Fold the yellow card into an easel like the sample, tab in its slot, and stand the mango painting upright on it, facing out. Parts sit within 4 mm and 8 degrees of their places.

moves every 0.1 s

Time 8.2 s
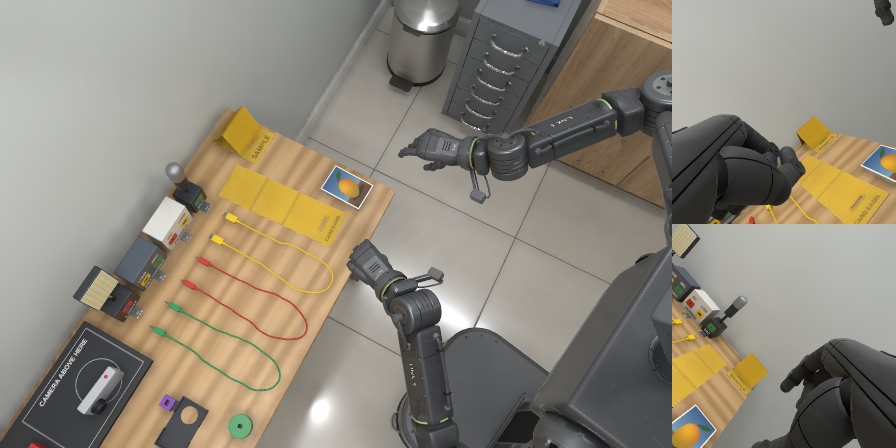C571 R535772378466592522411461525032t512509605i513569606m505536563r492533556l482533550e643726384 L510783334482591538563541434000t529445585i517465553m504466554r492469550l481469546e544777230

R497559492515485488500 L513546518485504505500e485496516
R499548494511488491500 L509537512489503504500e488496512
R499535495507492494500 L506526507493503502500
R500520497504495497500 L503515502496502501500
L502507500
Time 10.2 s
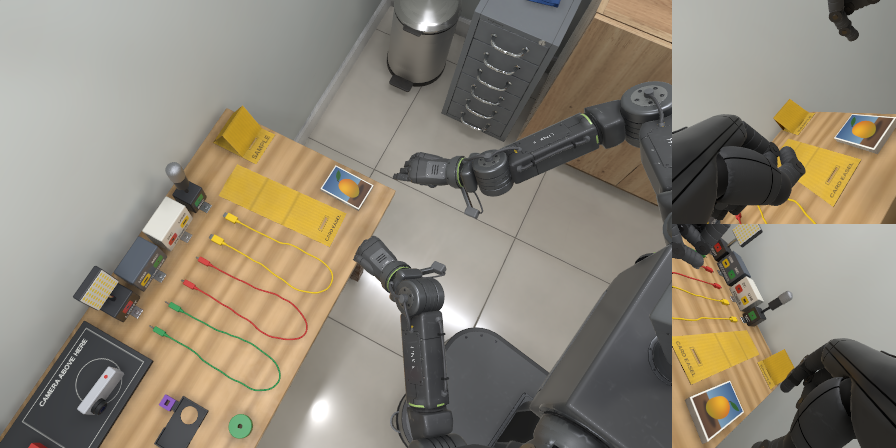C571 R535789377472591529405469507032t512509605i513569606m505536563r492533556l482533550e638733382 L513796338479594527558534426000t529445585i517465553m504466554r492469550l481469546e540776234

Re511533481
R500499499e512537477
Re510539473
Re509541470
Re506542465
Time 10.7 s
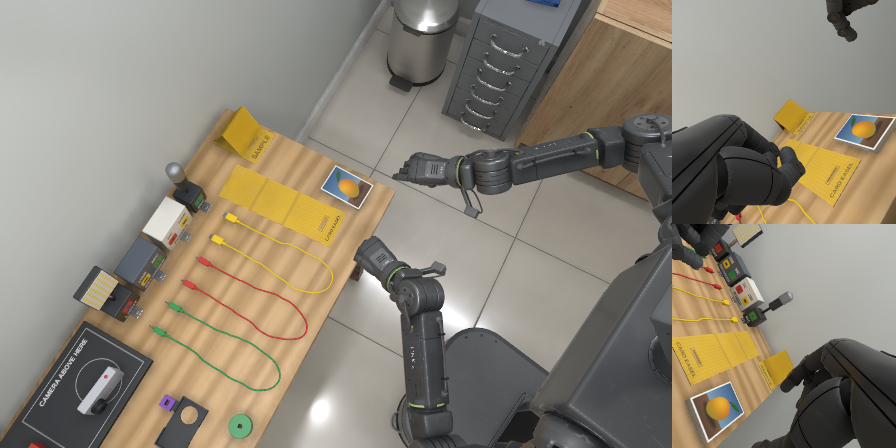C571 R535789376472592529405469507032t512509605i513569606m505536563r492533556l482533550e643747374 L513796338479594527558534426000t529445585i517465553m504466554r492469550l481469546e540776234

Re503544461
Re500544456
Re495544451
Re493536455
hold
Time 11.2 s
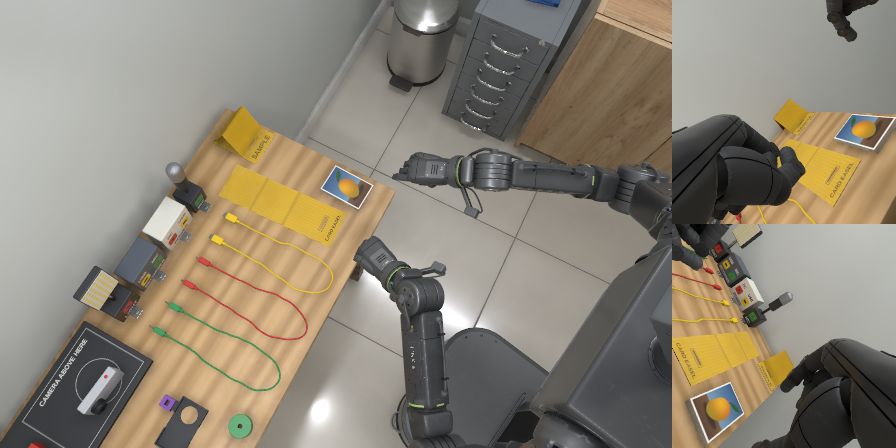C571 R535789376472592529405469507032t512509605i513569606m505536563r492533556l482533550e643764357 L513796338479594527558534426000t529445585i517465553m504466554r492469550l481469546e540776234

hold
hold
hold
hold
hold
B500499501
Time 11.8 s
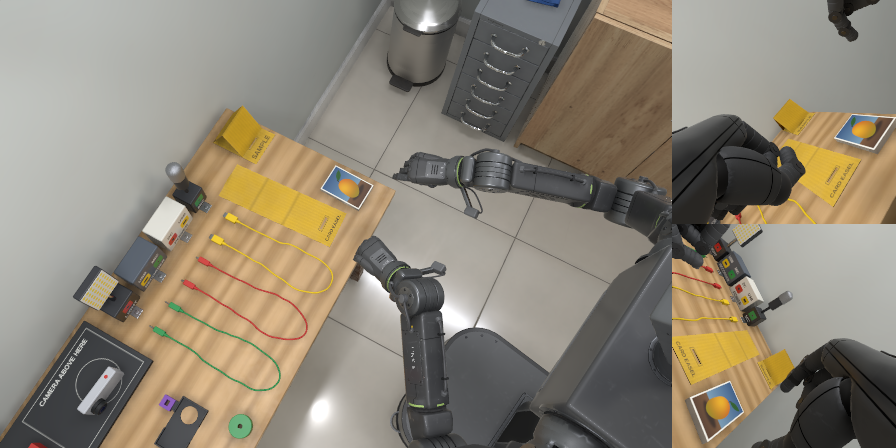C571 R535789377472591529405469507032t512509605i513569606m505536563r492533556l482533550e642766353 L513796338479594527558534426000t529445585i517465553m504466554r492469550l481469546e540776234

B500496504
B501491509
B502485515
B503479521
B504474527
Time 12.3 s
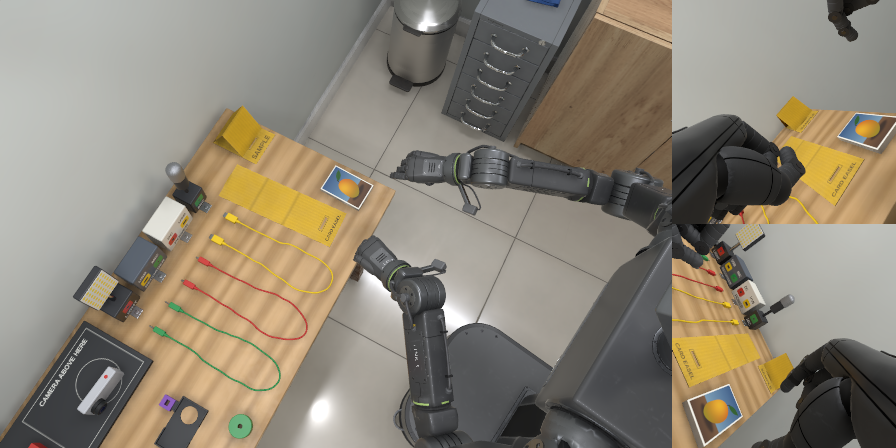C571 R533789378471591528405469503032t512509605i513569606m505536563r492533556l482533550e641766359 L512796339478594526561534428000t529445585i517465553m504466554r492469550l481469546e545776237

B504469532
B505464536
B506459540
B507455545
B507451550
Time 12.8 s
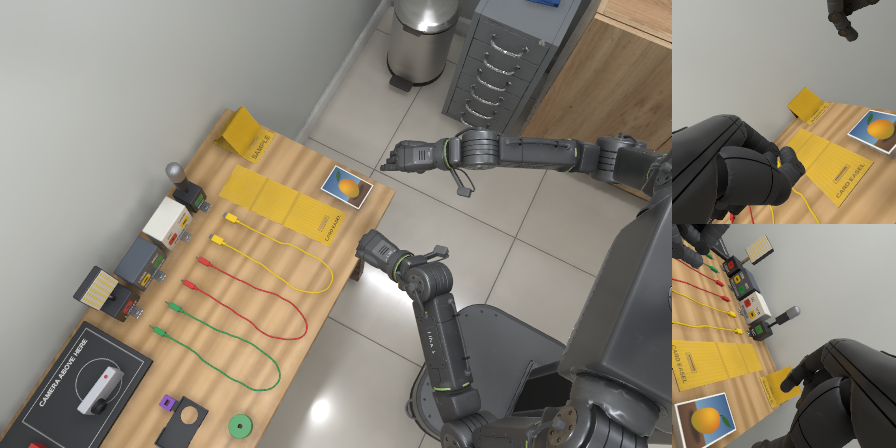C571 R527789384468591524405469490032t512509605i513569606m505536563r492533556l482533550e637766380 L512796342475594523570534437000t529445585i517465553m504466554r492469550l481469546e558776245

B508447554
B509443557
B510440560
B510437563
B511435566
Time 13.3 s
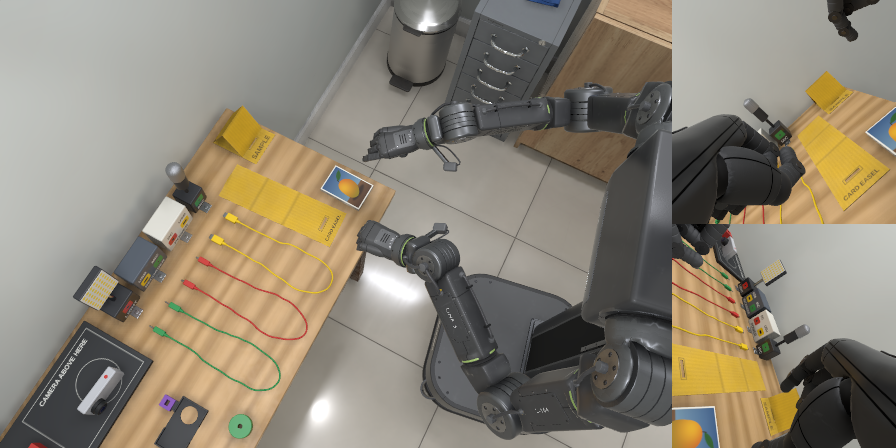C571 R517789391463591517410469471032t512509605i513569606m505536563r492533556l482533550e625766410 L511796347471594517582534453000t529445585i517465553m504466554r492469550l481469546e576776261

B511433568
B512432570
B512430571
B512429572
B512428572
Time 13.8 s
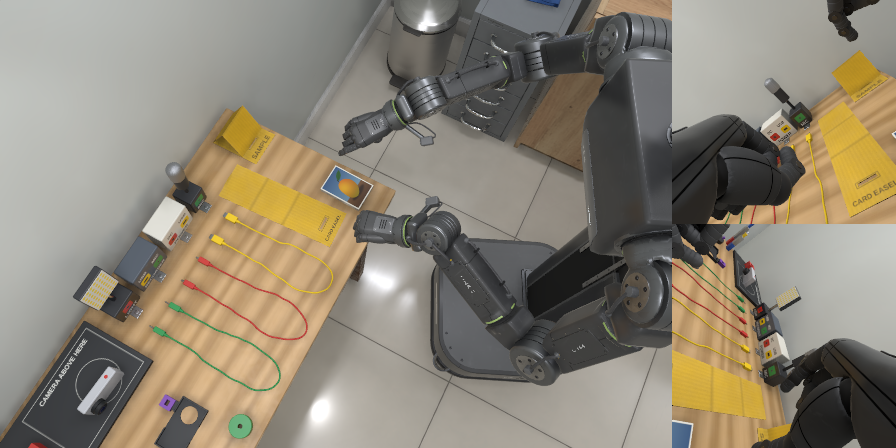C571 R503789396460591507420469449032t512509605i513569606m505536563r492533556l482533550e603766441 L509796352467594509591534476000t529445585i517465553m504466554r492469550l481469546e593776286

B513429572
B513429571
B512430571
B512431570
B511433568
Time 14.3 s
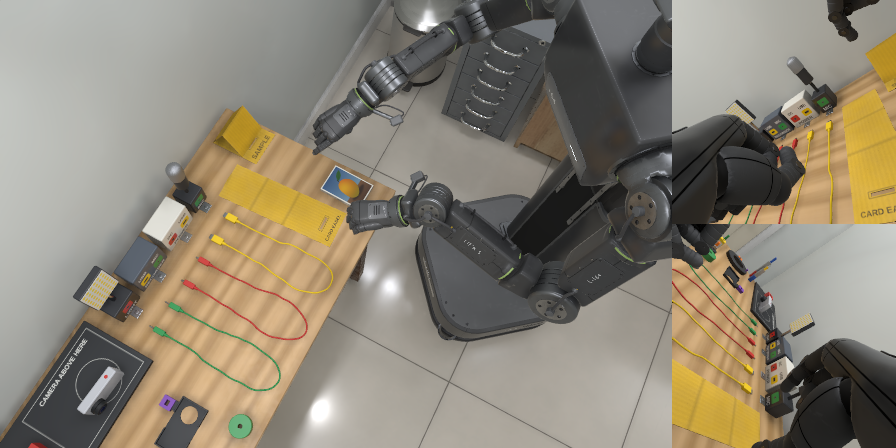C571 R488789398460591496436469430032t512509605i513569606m505536563r492533556l482533550e573766467 L504796356466594500594534500000t529445585i517465553m504466554r492469550l481469546e603776314

B511435566
B510438563
B510440560
B509444557
B508447554
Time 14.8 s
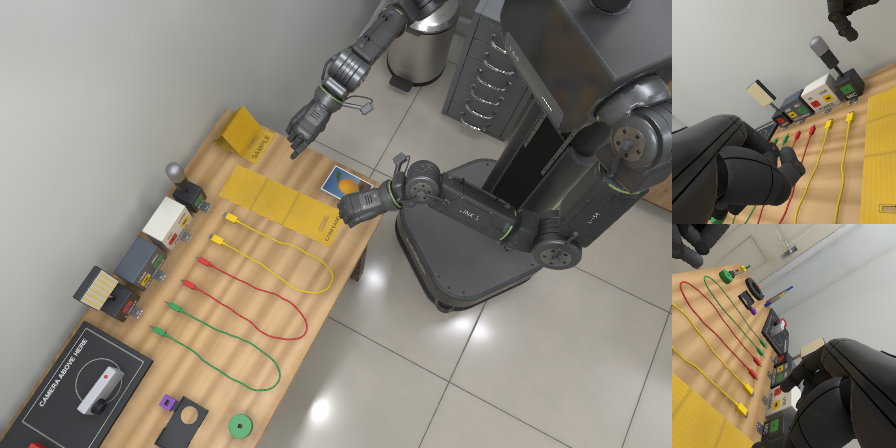C571 R475789396462591487453469417032t512509605i513569606m505536563r492533556l482533550e542766483 L500796359467594492592534521000t529445585i517465553m504466554r492469550l481469546e606776340

B508451550
B507455545
B506459541
B505464536
R502499500 B504469531
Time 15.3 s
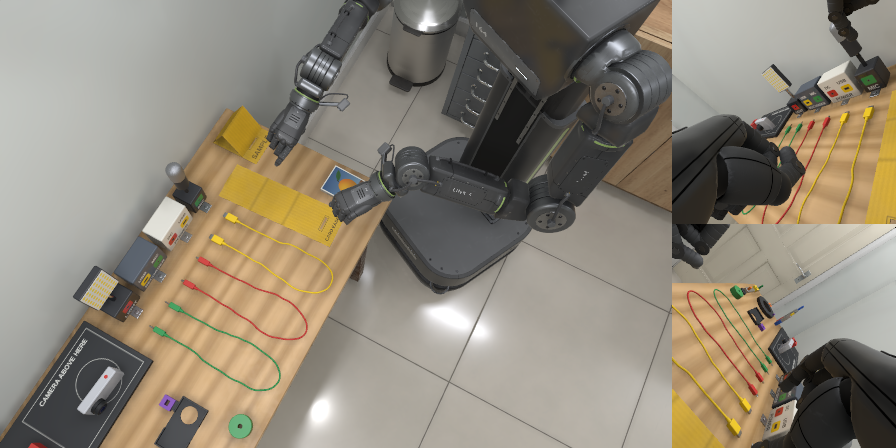C571 R466789393464591481467469411032t512509605i513569606m505536563r492533556l482533550e518766489 L496796361469594487587534535000t529445585i517465553m504466554r492469550l481469546e604776359

B503475526
B502479521
B502485515
B501490510
hold
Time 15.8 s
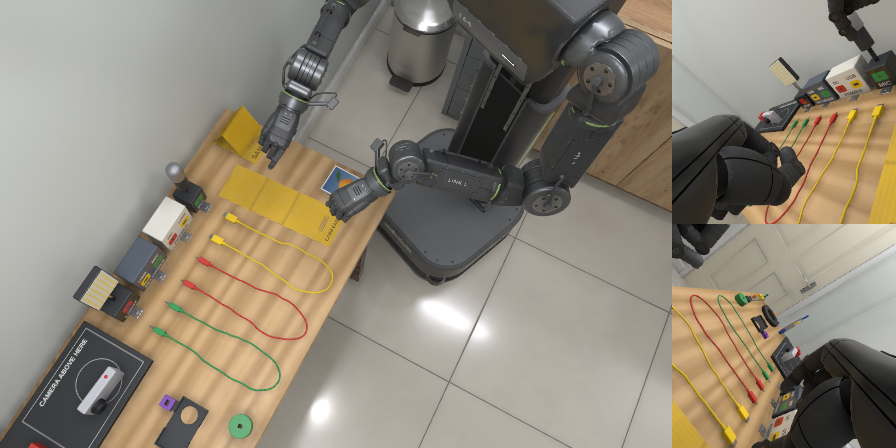C571 R462789391466591479473469409032t512509605i513569606m505536563r492533556l482533550e508766491 L495796361470594485585534541000t529445585i517465553m504466554r492469550l481469546e603776366

hold
hold
R495501501 L502504500
R485505503 L500510500
R471513505 L500519500
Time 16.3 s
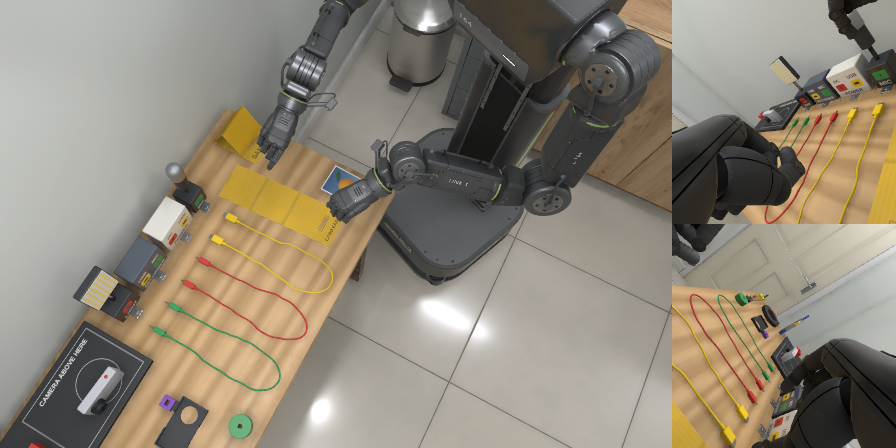C571 R461789391466592479473469409032t512509605i513569606m505536563r492533556l482533550e507766491 L495797361470594485584534542000t529445585i517465553m504466554r492469550l481469546e603776367

R460521506 L500528499
R452530507 L501538498500499500500
R449537508 L501545498
R450543508500500500500 L501550498
R453548508 L501551499
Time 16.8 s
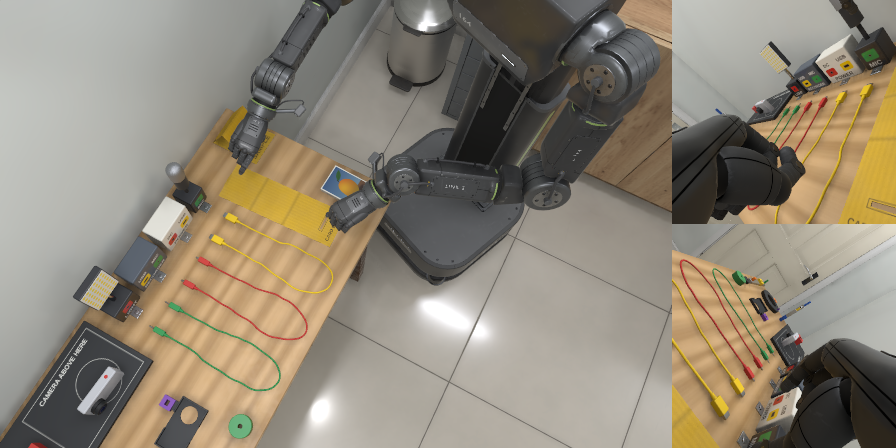C571 R442802393466592479474469409032t512509605i513569606m505536563r492533556l482533550e499761489 L495813360470594485584534542000t529445585i517465553m504466554r492469550l481469546e603777371

R459550507 L501547499
R467550506500500501500 L501541499e493501509
R476541505 L501531499e494501507
R484530504 L502522500e495500504
R491517504 L502512500
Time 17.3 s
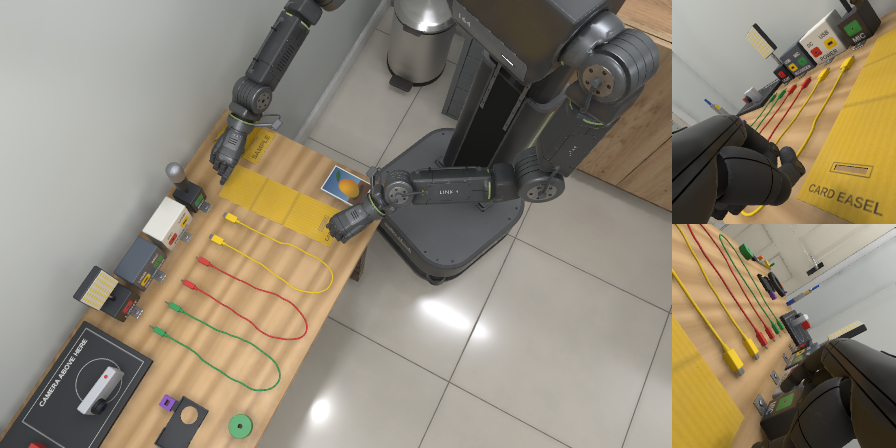C571 R429820395466592478474469409032t512509605i513569606m505536563r492533556l482533550e490756480 L495829360470594485584534542000t529445585i517465553m504466554r492469550l481469546e601777374

hold
R500502501
hold
hold
hold
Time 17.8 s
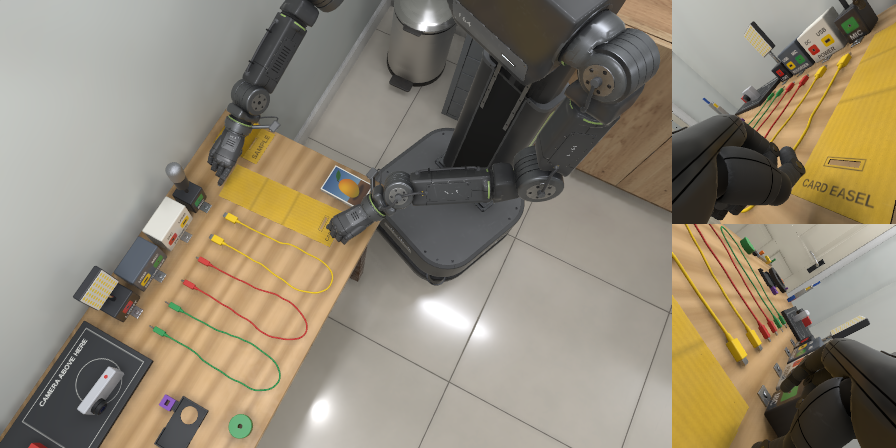C571 R428823396466591479474469409032t512508605i513569606m505536563r492533556l482533550e489754478 L495830360470594485584534542000t529445585i517465553m504466554r492469550l481469546e601777375

R501504501 L500505501
R499509502 L499510502500499501500
R498513503 L499515503
R498515503 L499517504
R499515502 L499516503
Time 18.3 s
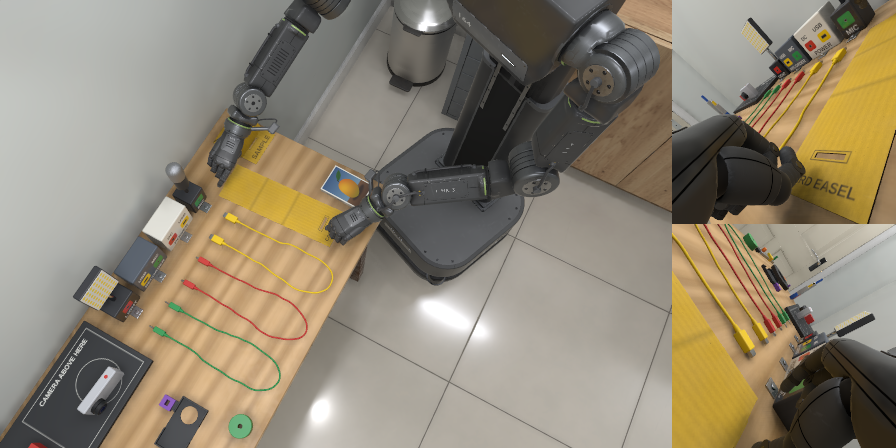C571 R427827397466592479474469409032t512509605i513569606m505536563r492533556l482533550e491757475 L494835361469594484584534543000t529445585i517465553m504466554r492469550l481469546e599778377

R500513501 L500514502
R501510501 L501510501
R502507500 L501507500
L501504500
R502501500
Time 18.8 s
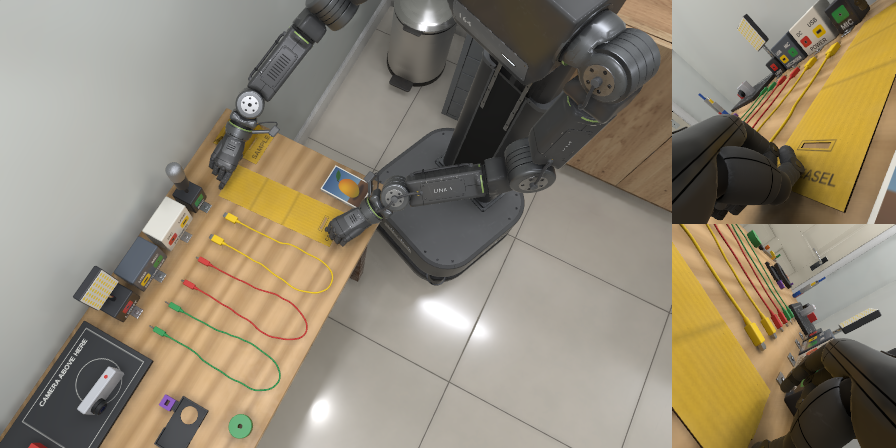C571 R427831397466591479474469409032t512509605i513569606m505536563r492533556l482533550e494760471 L494838361469594485583534543000t529444585i517465553m504466554r492469550l481469546e597777380

hold
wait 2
Lt499502502
R502500499 L501502500
R505500498
R508500496t501500500 L501503500
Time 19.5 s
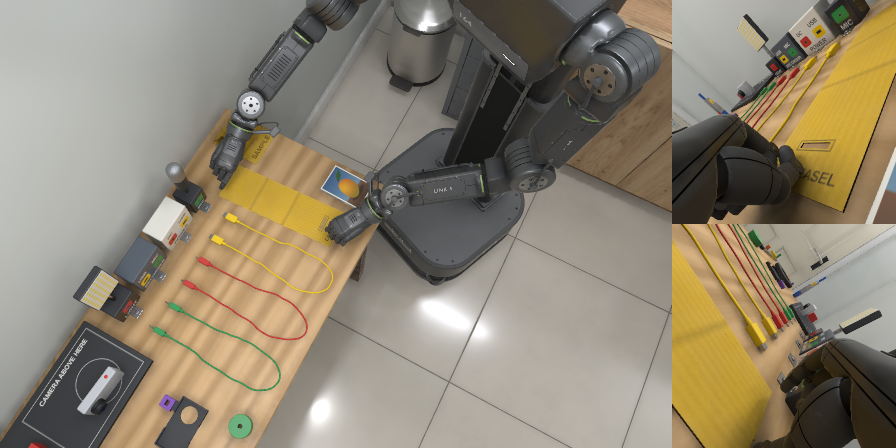C571 R427831397466592479474469409031t511509605i513569606m505536563r492533556l482533550e494760471 L494838361469594485583534543000t529444584i517465553m504466554r492469550l481469546e597777380

R509500496t502500499 Lt499503503
R507498497
R505495498e493494506 L501503499
R504491497t505500500e489490508
R503488498e485486510 Lt500504503
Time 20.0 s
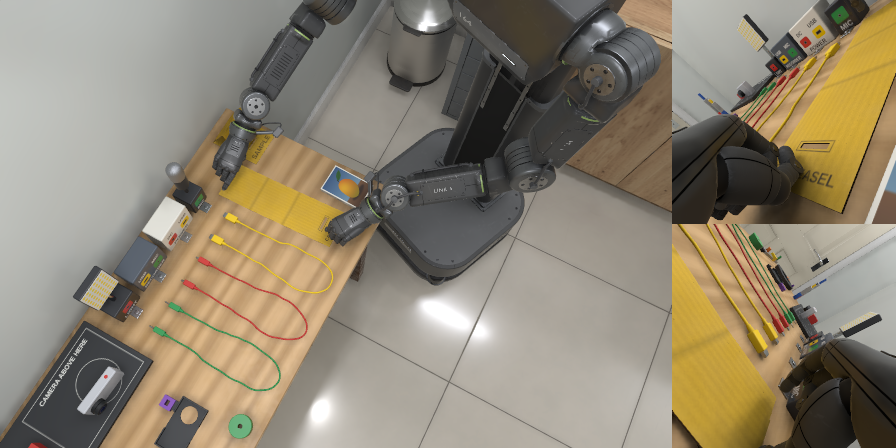C571 R429830396465591479474469408033t508508603i513569606m505536563r492533556l482533550e493759473 L494838362469594485583534543000t528444585i517465553m504466554r492469550l481469546e597777380

R504486497500499500500t507501501
R507483497501497500500t508502501
R510480496501495501500t509503501e488486515
R514477494503492502500t510503501e495493517 Lt500504504
R518475493504489504500e500497517
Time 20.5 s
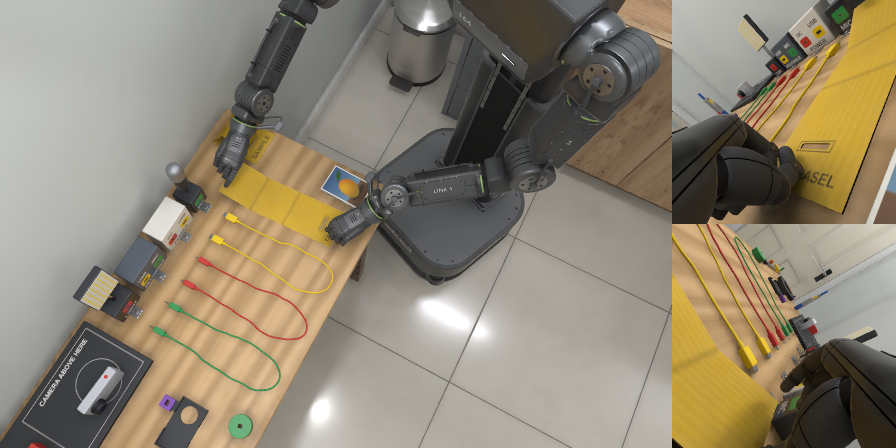C571 R432822395465591479481471406033t508507604i513569606m505536563r492533556l482533550e487753479 L494838361469594485583534543000t528444585i517465553m504466554r492469550l481469546e597777379

R522474491505486506500t512504501e499495516 Lt500505504
R527475489506483507500t513504500
R531477487507480508500t513504500 Lt501505504
R536481485508479509500t513504500
R539486485508478509500t513505500
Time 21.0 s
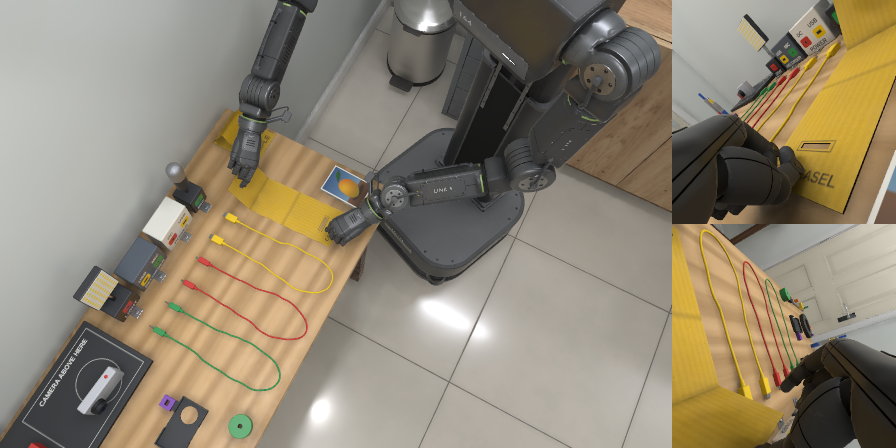C571 R442813391460589478508480402033t511507604i513569606m505536563r492533556l482533550e486750484 L494838361469594485583535543000t529444585i517465553m504466554r492469550l481469546e597777380

R541492484508478509500
R542497485508477508500t513506500
R542503485508477508500 Lt500506504
R540507487508477508500
R536511489507477509500t506502500
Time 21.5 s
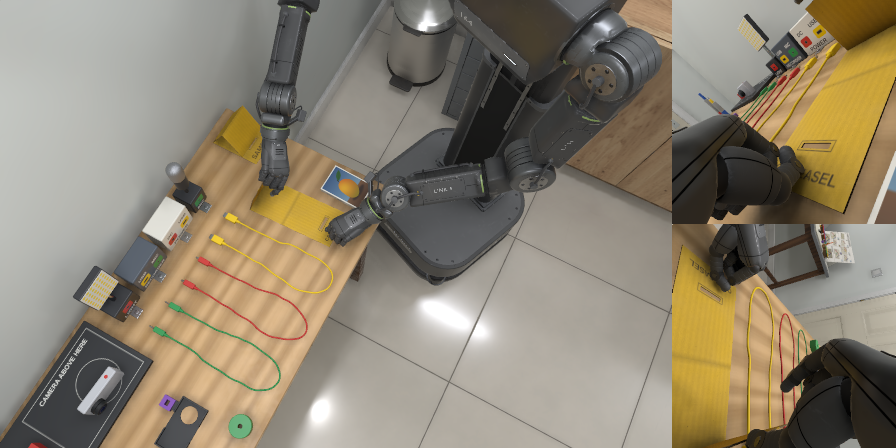C571 R458812385456586475540494408026t520515604i513569606m505536563r492533556l482533550e484748483 L494838361469594485583535543000t529445585i517465553m504466554r492469550l481469546e597777380

R531512492507477509500t503498500 Lt500506505
R525511495508477509500t501495500
R520509498508477509500t499494500
R513503502508477509500t498495500
R507493507508477509500t496496500
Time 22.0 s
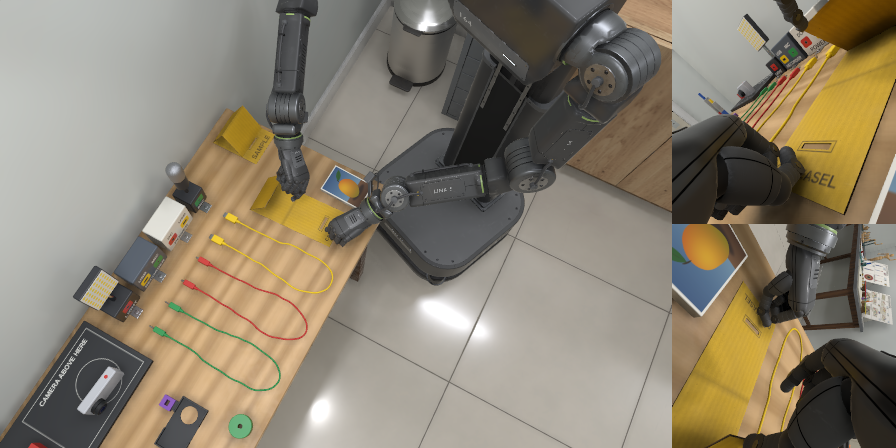C571 R466815384453583470566510426031t519509604i513569606m505536563r492533556l482533550e482746479 L494838361469594485583534543000t529445585i517465553m504466554r492469550l481469546e597777380

R494485514508478509500t495497500
R477482523508479509500t495500500
R462489530508480508500t496501500
R452500534507481507500
R450514533506483506500
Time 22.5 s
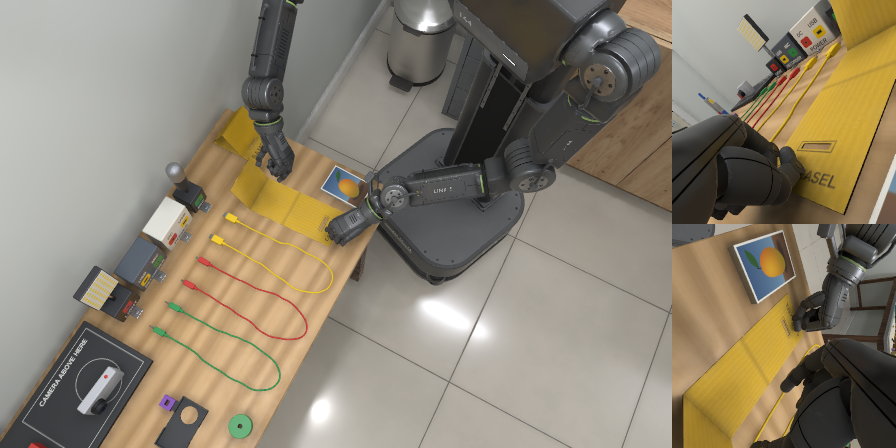C571 R454812394453581466582526449032t513508604i513569606m505536563r492533556l482533550e478738481 L494838361469594485583534543000t529445585i517465553m504466554r492469550l481469546e597777380

R452527529504487505500 Lt499506505
R463530522503491504500
R478522513
hold
Lt500506504
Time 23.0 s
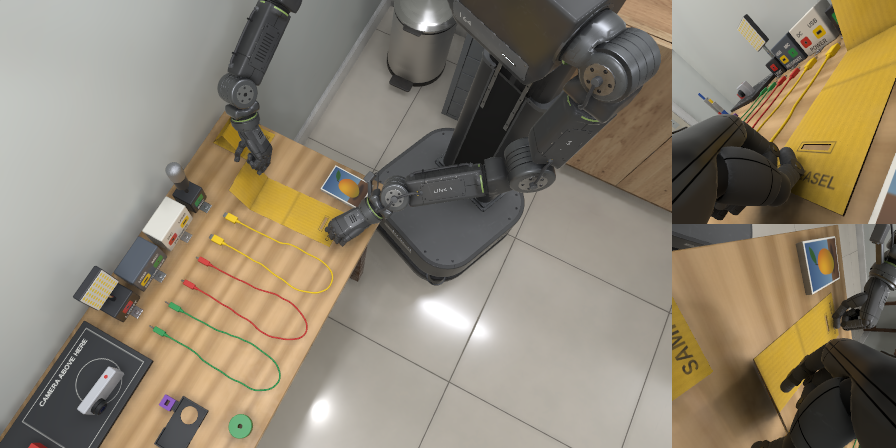C571 R443820401454581463586530459032t513509604i513569606m505536563r492533556l482533550e479742477 L494838361469594485583534543000t529445586i517465553m504466554r492469550l481469546e597777380

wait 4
R500500500
hold
R500500499
hold
hold
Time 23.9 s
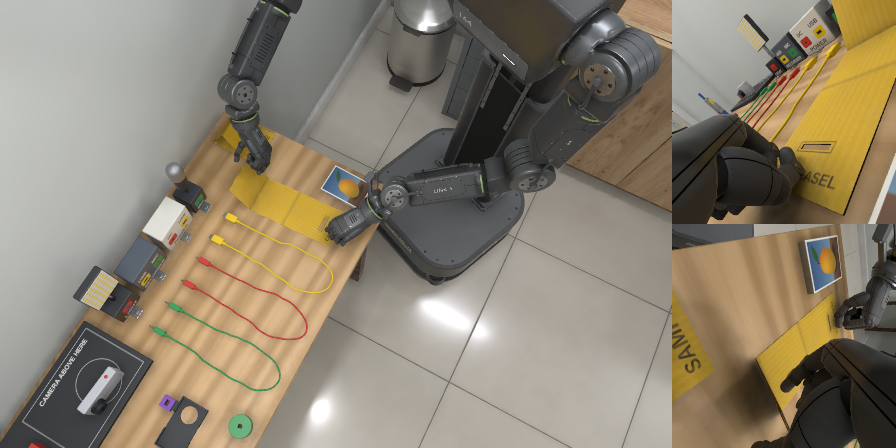C571 R442820401453581464586531459032t513509604i513569606m505536563r492533556l482533550e479742477 L494838361469594485583534543000t529445585i517465553m504466554r492469550l481469546e597777380

hold
R505504498t500503500i500498500 Lt500507505
R510507497t500505500i500496500
R513508496499499503500t500505500i500496500
R513506497497498507500t500505500i500495500
R516504496494495512500t500504500i500495500 Lt501507505
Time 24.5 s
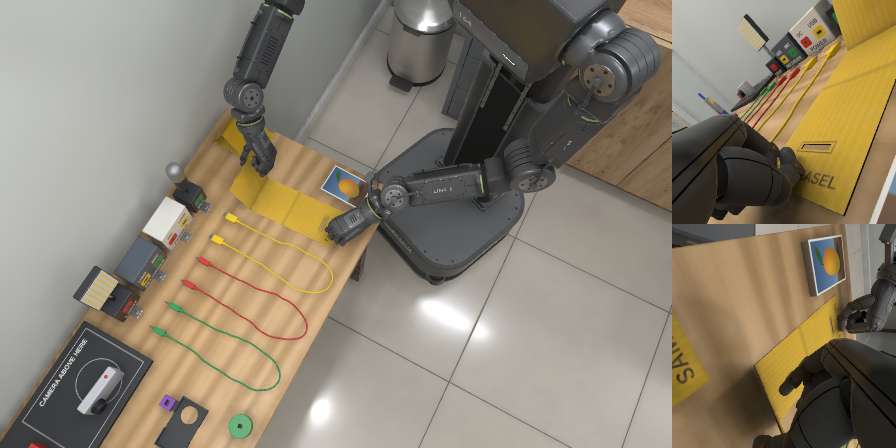C571 R445822400452579463585533459024t513514604i513565606m505536563r492533556l482533550e480743478 L494838361469594485583534543000t529445585i517465553m504466554r492469550l481469546e597777380

R520503494492493517500t500504500i500494500
R524504492491491520500t500504500i500494500e503502516
R524506491490490521500t500504500i500494500e504503513 Lt500506504
R521509493490489521500t500504500i500494500
R516511495489489521500t499504500i500494500
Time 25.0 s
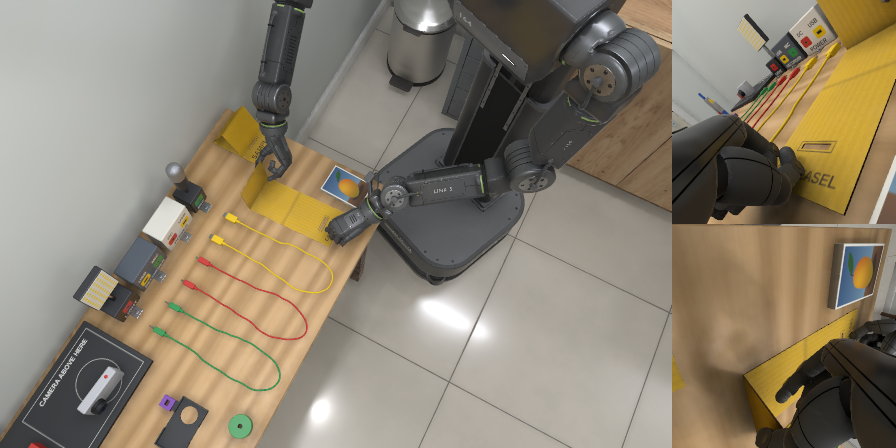C571 R453824396439559448579550464014t513519605i513556606m505536563r492533556l482533550e482745484 L494838361469594485583534543000t529445585i517465553m504466554r492469550l481469546e597778379

R510510497490489521500t499504500i500493500
R507508499490490520500t500505500i501493500
R504504499493493515500t500503500i501493500
Rt500499500i501493500
Rt500502500i500496499 Lt500506504
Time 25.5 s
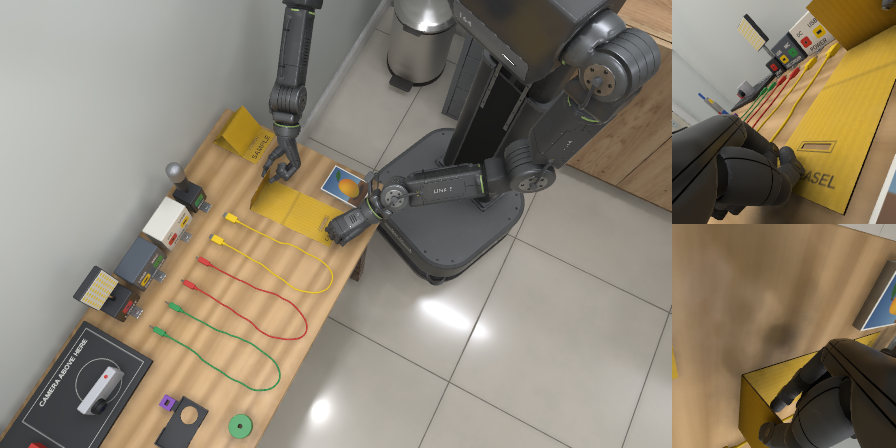C571 R455826395434537435569564466006t513523605i514546606m505536563r492533556l482533550e486749486 L494838361469594485583534543000t529445585i517465553m504466554r492469550l481469546e597777379

R501500500t500509498i501492497m500500499r500500499l500500499
Rt501516496i502489495m500500497r500500497l500500498
Rt501517495i502489495l501500498 Lt500505504
Rt501515495i502491495m500500497r500500497l501501498
Rt501518494i502488494m500500497l501501498
